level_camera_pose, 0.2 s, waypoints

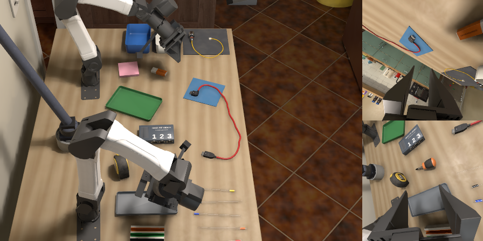R -35 1266 957, -19 79 59, 92 34 -16, 75. L 4 1268 1489, 68 72 -13, -15 31 94, 38. Camera 2232, 1 73 68, 100 -2 0
R491817489481579559592534484075 L501817622568572487485531594038

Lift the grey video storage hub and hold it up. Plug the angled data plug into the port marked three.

R489819495474588539596526506075 L509820616559579485499519598038
